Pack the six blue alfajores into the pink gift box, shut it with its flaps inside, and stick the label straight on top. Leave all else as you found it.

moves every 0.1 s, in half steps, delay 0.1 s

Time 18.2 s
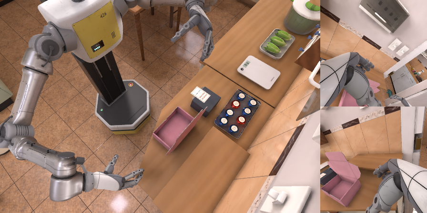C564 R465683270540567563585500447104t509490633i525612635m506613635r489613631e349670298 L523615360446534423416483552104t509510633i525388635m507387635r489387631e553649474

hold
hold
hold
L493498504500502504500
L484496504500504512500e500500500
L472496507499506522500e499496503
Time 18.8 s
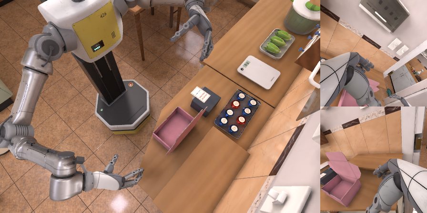C564 R465683271540567563585500447104t509490633i525612635m506613635r489613631e349670298 L522614360444533424417481552104t509510633i525388635m507387635r489387631e553649474

L462494510499508531500e500496509
L454492512500512541500e500498507
L447484516503514554500e500492512
L444482518507514565500e500490512
L444476523510512575500e500490516
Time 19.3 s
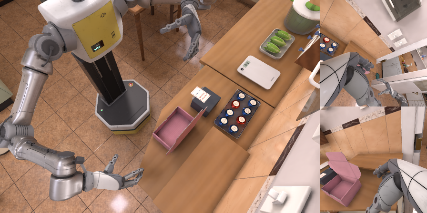C564 R465683271540567563585500447104t509490633i525612635m506613635r489613631e349670298 L510611362430510430434452558104t509510633i525388635m507387635r489387631e553647476

L448470525514512584500e499492519
L457462525520510595500e500488523
L471458521526508605500e499488522
L487456517533504615500e498488520
L504456511539502621500e498490520
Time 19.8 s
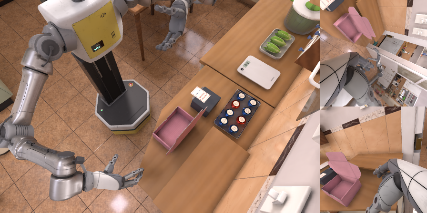C564 R465683271540567563585500447104t509490633i525612635m506613635r489613631e349670298 L499601367437463432498413548104t509510633i525388635m506387635r489387631e553643482

L525462504546500628500e497490523
L545472495550496632500e496490525
L564484487555492637500e495486528
L580504482559488639500e495486528
L592526480561484643500e495488531
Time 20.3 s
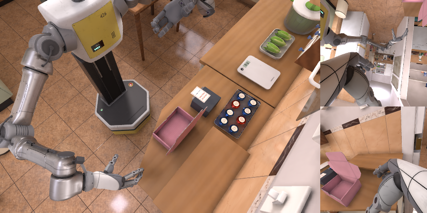C564 R465683271540567563585500447104t509490633i525612635m506613635r489613631e349670298 L514594364501463407592465515104t509510633i525388635m506387635r489387631e551637492

L601546479561482643500e494490529
L603570483561478643500e492488530
L601588488560474641500
L596604498558468637500
L587614510554464630500
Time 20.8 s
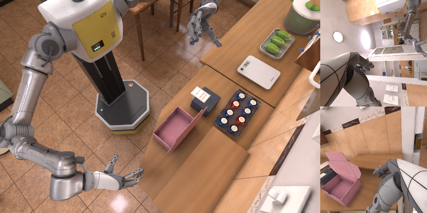C564 R465683271540567563585500447104t509490633i525612635m506613635r489613631e349670298 L539613359523532408571559538104t509510633i525388635m506387635r489387631e549633498

L575620522551462625500
L564622531549460617500
L551620537545460608500
L538614543539460597500e491490521
L529604546536460588500e493498516
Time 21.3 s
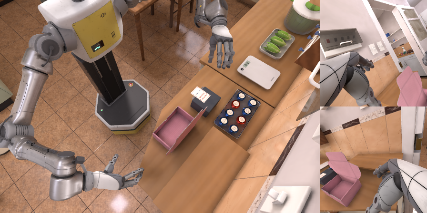C564 R465683271540567563585500447104t509490633i525612635m506613635r489613631e349670298 L555649368483576437469557576104t509510633i525388635m506387635r489387631e546628507

L518592547535464577500
L510578545530468564500
L504564539525472552500
L503550533520478539500
L500534525514484529500
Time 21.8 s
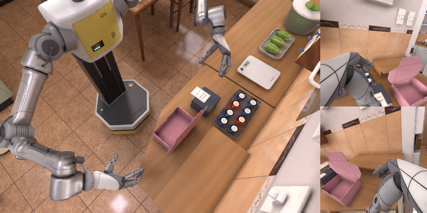C564 R465683271540567563585500447104t509490633i525612635m506613635r489613631e349670298 L557667378457573446431511571104t509510633i525388635m506387635r489387631e544627510

L497520515509490516500
L498506508
L499500503503500501500
hold
L498498501500500500500
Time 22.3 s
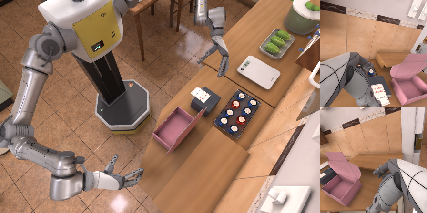C564 R465683271540567563585500447104t509490633i525612635m506613635r489613631e349670298 L557671380452571448426499567104t509510633i525388635m506387635r489387631e544626511

hold
Ri499500500m500496500
Ri497500500m499475496r499483501
Ri494500500m499446477r499454491
Ri493500500m500444458r500435460
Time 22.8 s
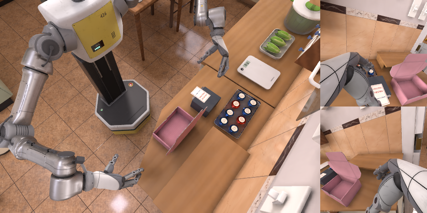C564 R465683271540567563585500447097t509490633i523612635m506594633r488601632e349670298 L557671380452571448426500567104t509510633i525388635m506387635r489387631e544626511

Rm501467455r501453443
Rm501488473r502481454
hold
Rm500499494r500500494
Rr500500498
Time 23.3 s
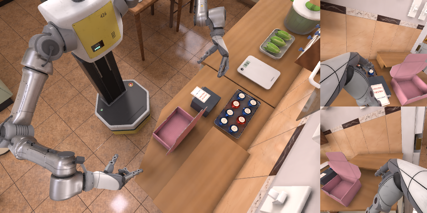C564 R465683271540567563585500447073t509490633i517611635m506547585r489543573e349670298 L557671380452571448426500567104t509510633i525388635m506387635r489387631e544626511

Li499500500m500504500
Li497500500m499525496r499517501
Li494500500m499554477r499546491
Li493500500m500555459r500565460
Lm501533455r501547443
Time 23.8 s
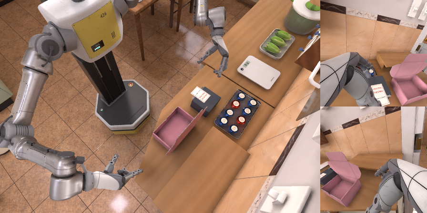C564 R465683271540567563585500447073t509490633i517611635m506547580r489543571e349670298 L557671380452571448426500567084t509510633i520388635m506431621r488423627e544626511

Lm501512473r502519454
hold
Lm500501494r500500494
Rt500503500i499499500 Lt500497501i499501501r500500498
Rt501506501i499495501 L507502496502496499500t501494501i499505501
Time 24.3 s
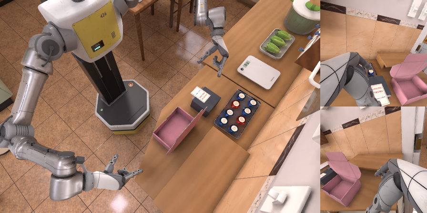C564 R465683271540567563585500447073t509490633i517610635m506547580r489543571e349670298 L557671380452571448426500567073t509510633i517389635m506453582r489457572e544626511

Rt502509500i500493500 L521508488503490498500t502491501i500508501
Rt501510500i500493499 L543516478505482497500t502490500i500509500
Rt502510500i500494499 L562522467507474496500t501491500i500510500
Rt502510500i500494499 L574528460509468495500t502491500i500510500e525542442
Rt502510500i500492500 L581530456510466494500t502491500i500510500e526540432
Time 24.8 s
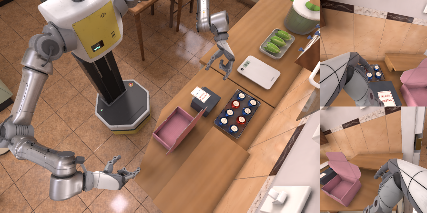C564 R465683271540567563585500447052t511504634i516598635m506547580r489543571e349670298 L568675375462574445417498556052t511496634i516403636m506453580r489457571e547631506

Rt502511500i500490500 L583530455509464492500t502490500i500510500
Rt502511500i500490500 L583530455509464492500t502491500i500504500
Rt502510500i500489500 L583526455509464492500t500498500i500504500
Rt501508500i500489500 L583530455509464492500t500498500i500504500
Rt501507500i500489500 L582530453509464492500e509534403
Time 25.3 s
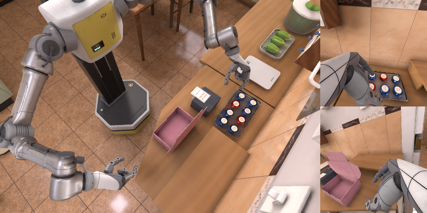C564 R465683271540567563585500447028t514521634i516582635m506547580r489543571e349670298 L591683363482581444404499528035t513485634i516414636m506453580r489457571e552641488

Rt501506501i500495500 L582530453509464492500e505528396
Rt500501500i500496500 L578538455508464491500t500498500e499534393
Rt500502500 L573550458508466491500i500504499e491540392
Rt500503499i500495499 L558566469508474493500t500501500i500500499e486544407
Rt500499500i500499500 L541576479506482494500t500499500i500499500e482548425
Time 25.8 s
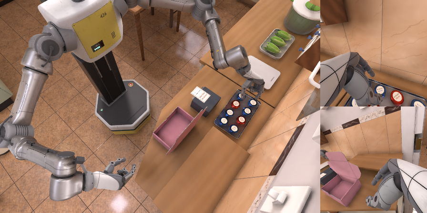C564 R465683271540567563585500447018t515527634i517574636m506547580r489543571e349670298 L612694351503586449400503499031t513483634i516419635m506453580r489457571e552649463

Rt500500501i500501500 L522568490502488496500e483546450
Ri500501500 L508550498e488532470
Rt500501500 L502528503
hold
hold
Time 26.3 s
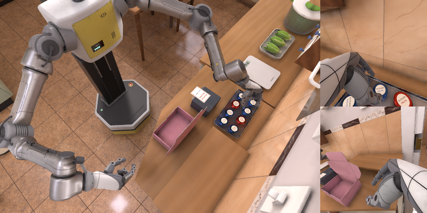C564 R465683271540567563585500447017t515528634i517573635m507547580r489543571e349670298 L617708349507587451400504492031t513482634i516416635m506453580r489457571e550658453

hold
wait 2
L498498504
L499496505
L499496505
hold
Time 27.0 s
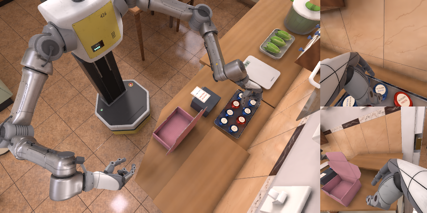C564 R465683271540567563585500447016t515528634i517573635m507547580r489543571e349670298 L617708349508587450400504492031t513482634i516416635m506453580r489457571e550658454

hold
L499512494t500501500i500499500
L499526487t499504500i500495500
L500542484t499505500
L499548487
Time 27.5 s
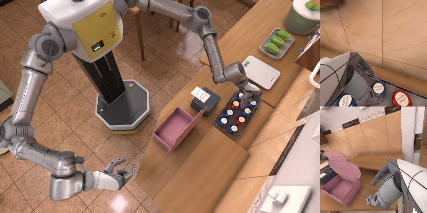C564 R465683271540567563585500447016t515528634i517573635m507547580r489543571e349670298 L617711347507587450400504492035t513484634i516413635m506453580r489457571e549659451

L499540494
L498524501
L499508503499500498500
hold
hold
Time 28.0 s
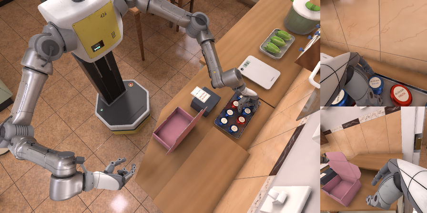C564 R465683271540567563585500447016t515528634i517573635m507547580r489543571e349670298 L617719345508586450400505493039t512487634i516412635m506453580r489457571e546665448

hold
Lt501496500i500503500
Lt501492500i500507500
Lt502490500i500510500
Lt500498500i500503500m500500499
Lt500495499i500506499m500500497r500500498
Lt500490498i501510498m500500496r500500497
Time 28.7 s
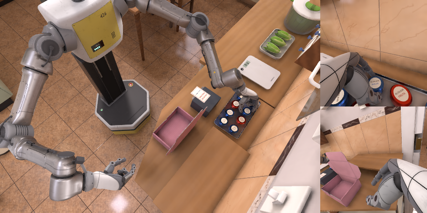C564 R465683271540567563585500447016t515528634i517573635m507547580r489543571e349670298 L617719345508586450400505492028t514480634i516419635m506453579r489457571e546665448

Lt500490498r500500497
Lt500489498i501511498m500500497r500500497
Lt500489498m500500497r500500497
Lt500489498m500500497r500500497
L498490504t500490499i501511499m500500497r500499497
L498472504t500490499m500500497r500499497
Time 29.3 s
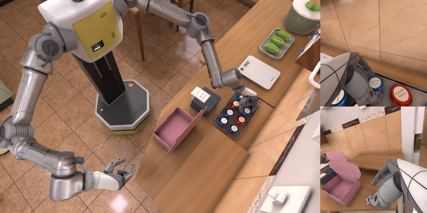C564 R465683271540567563585500447016t515528634i517573635m507547580r489543571e349670298 L617719345508586450400505492025t514478634i516420635m507453573r489456565e546665448

L494448506500502500500t500489498m500500497r500499497e511470507
L483424507500504500500t500489498m500500497r500499497e517456518
L461420513500512500500t500489498m500499497e518458540
L431438521500522500500t500489498r500499499e519464558
L410458528500528500500t500489498r500499499
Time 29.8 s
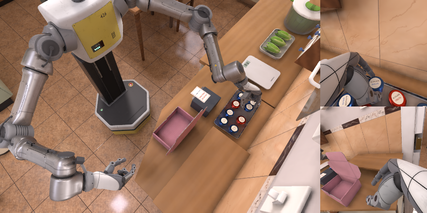C564 R465683271540566563585500447016t515528634i517573635m507547580r489543571e349670298 L613706346507586450400505496025t514478634i516421636m507452569r489455561e550657454

L400470530501530502500t500489498
L399476528499532503500t500489498
L399478528499532503500t500489498
L397478529501532502500t500489498e503474554
L397476529501534502500t500489498
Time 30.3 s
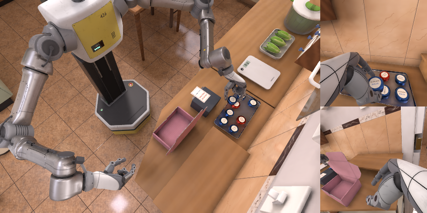C564 R465683271540567563585500447016t515528634i517573635m507547580r489543571e349670298 L588697353494586450402506521026t514478634i516421636m507452568r489454560e552652473

L396476527501534502500t500489498
L395478526502534503500t500489498
L394480517499534503500t500489498
L396482507499534503500t500489498e500480509
L396486491501536502500t500489498
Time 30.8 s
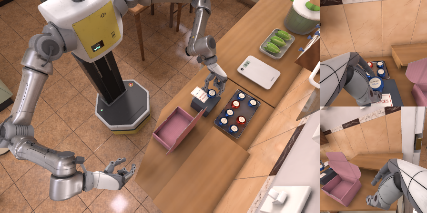C564 R465683271540567563585500447016t515528634i517573635m507547580r489543571e349670298 L560692359480586454412506548026t514478634i516421636m507452568r489454560e552647484

L396490472501538502500t500489498
L403498454501538502500t499489498
L412502439501536502500t499489498
L421506430501536502500t499489498e503500417
L428510422498534501500t499489498e499498406
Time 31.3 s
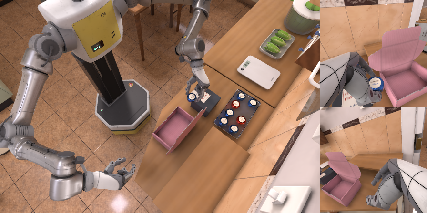C564 R465683271540567563585500447016t515528634i517573635m507547580r489543571e349670298 L535691350467587463432505573026t514478634i516421636m507452568r489454560e553646475

L432512417498532501500t499489498
L434510416498530501500t499489498
L435510415500530500500t499489498
L435512415500528500500t499489498
L436512417497528499500t499489498e472486394
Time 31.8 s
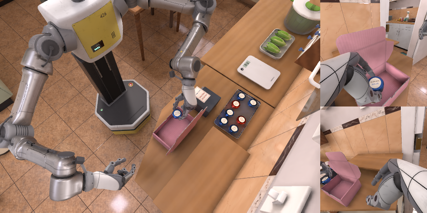C564 R465683271540567563585500447016t515528634i517573635m507547580r489543571e349670298 L516694328457587475456504590026t514478634i516421636m507452568r489454560e551645450

L438514420497528499500t499489498e467482397
L452516436497522499500t499489498e468488415
L469524462500514500500t499489498e476508449
L488522486t499489498e486518476
Lt499489498e494512490
